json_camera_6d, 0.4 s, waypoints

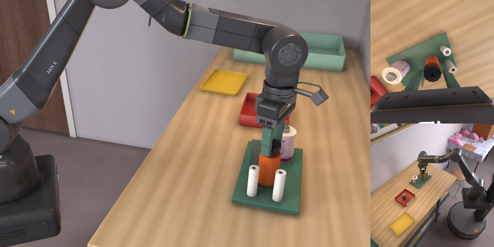R 197 47 869, 0 87 49, -56 41 -72, 55. Base. Camera 1372, 0 -87 -49
{"arm": {"position": [0.197, 0.047, 0.869], "rotation": [0.829, 0.279, -0.484, -0.559, 0.407, -0.722], "gripper": 0.055}, "base": [0.000, 0.000, 0.000]}

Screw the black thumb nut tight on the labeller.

{"arm": {"position": [0.198, 0.047, 0.868], "rotation": [0.986, 0.083, -0.147, -0.169, 0.487, -0.857], "gripper": 0.055}, "base": [0.000, 0.000, 0.000]}
